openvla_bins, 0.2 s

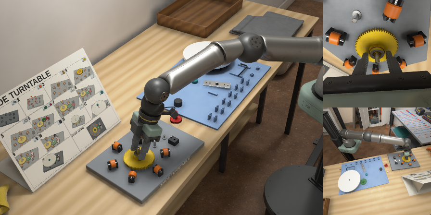R -75 141 1370, -27 86 44, 52 51 -68, 40. Base. Camera 1003, -1 -79 -61

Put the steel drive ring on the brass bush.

128 128 128 128 128 128 104 128 128 128
